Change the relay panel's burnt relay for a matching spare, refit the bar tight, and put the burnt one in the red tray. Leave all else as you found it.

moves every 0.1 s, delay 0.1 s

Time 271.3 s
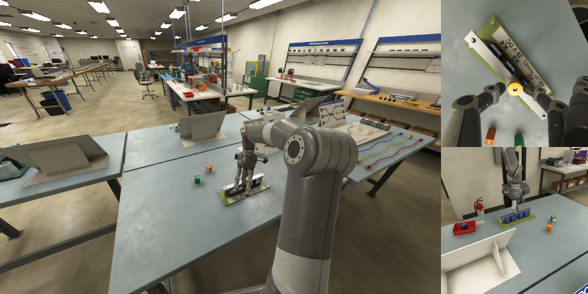C533 R535648402500600500470500405035t500470676i530622660m500528678r470624657e549542312

R499500500500500500500
Rt500501500i500503497m500498500
Rt500505500m500495500
Rm500495500
R500500500500501500500t500505500m500495500
Rt500505500m500499500
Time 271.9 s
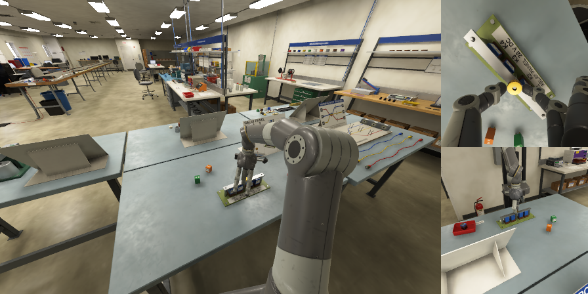C533 R535648402500600500470500405029t500473676i530621660m500525678r470624657e549542312

R500500500500502500500t500501500m500497499
R500500500500503500500t500506498i500501499m500489496r500497503
R500500500500508500500t500510496i500497502m500481493r500494505
R500500500500515500500t500513495i500494505m500478492r500493506
R500500500500528500500i500493505r500492506
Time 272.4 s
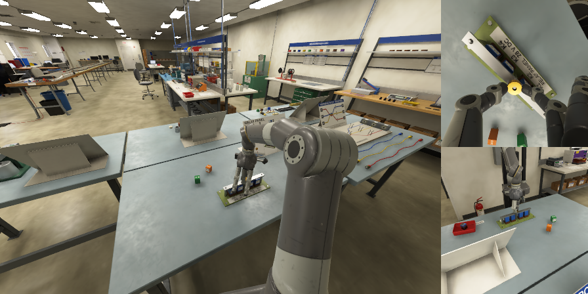C533 R535648402500600500463500407025t500475676i530618662m500523678r470622659e549542312

R500499500500542500500i500495503r500492506
R501499500500549500500i500496503r500492506
R500499500500550500500i500493504r500492505
R500499499500550500500i500493504r500492505
R500499499500550500500i500496502r500492505
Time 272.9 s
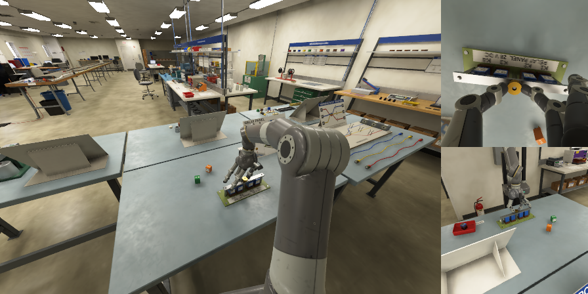C533 R535648403500600500409500458024t500475675i530609669m500522678r470610668e545542312

R500499499500550500500i500495503r500492505
R500500499500550500500i500494503r500492504
R499500499500550500500i500495503r500493503
R499499499500550500500
R499499499500550500500i500498501r500497502
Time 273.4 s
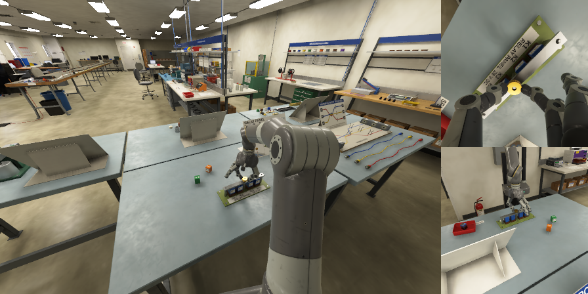C533 R535648403500600500414500551024t500475675i530600675m500522678r470598675e540541311

R498500499500550500500
R498499500500550500500
R498499500500550500500
R498500500500550500500
R498499500500550500500
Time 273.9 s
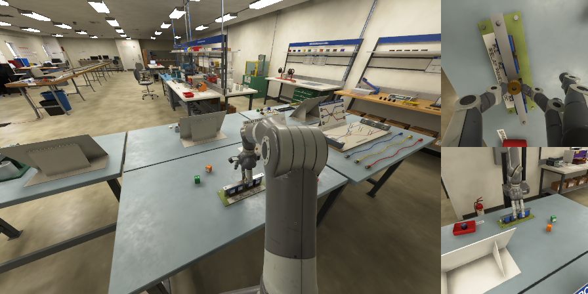C533 R535648402500600500493500600024t500475675i530598676m500522678r470595677e535541311

R498499500500550500500
R498500501500550500500
R498499501501550500500
R498499501501550500500
R498500501500551500500
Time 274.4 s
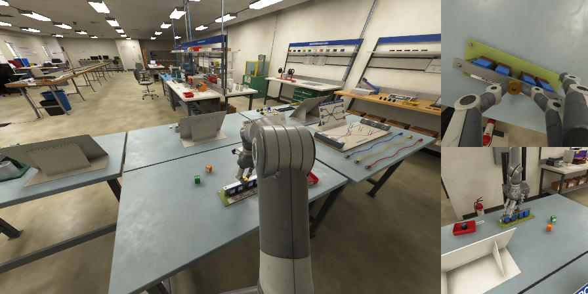C533 R535648402500600500578500562024t500475675i530598676m500522678r470595677e530541311

R498500502500550500500
R498499502500550500500
R498499502501551500500
R499500502501552500500
R499499502500552500500
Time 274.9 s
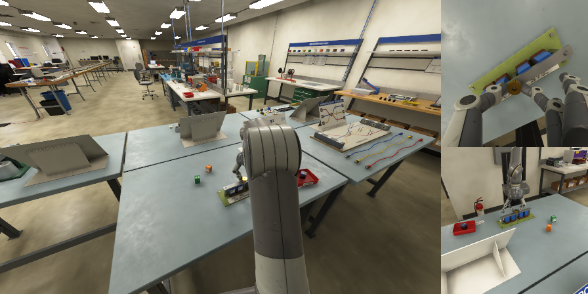C533 R535648402500600500595500470024t500475675i530598676m500522678r470595677e524541312

R499499502500552500500
R500500502500553500500e491502501
R500500502500553500500
R500499502500553499500
R500499501500552499500
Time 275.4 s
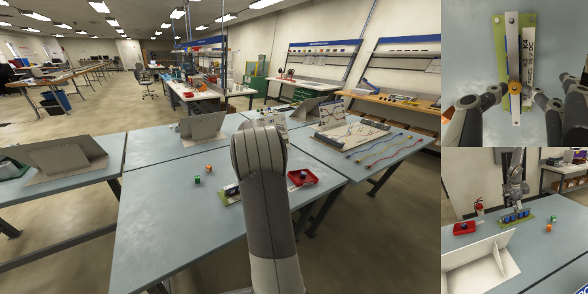C533 R535648402499600499525500403024t500475675i530598676m500523678r470595677e518543312

R501500501501543500500
R501499501501530500500
R501499500500522500500
R501500500500520500500e482507503
R501500500500519499500e466515505
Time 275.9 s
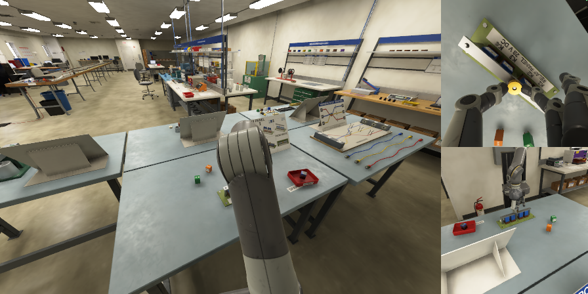C533 R535648402500600500454500411024t500475675i530598676m500522678r470595677e512544313

R500500500500519499500e455523508
R501500499500522500500e450531511
R501500500500521500500e453535512
R500500500500513499500
hold
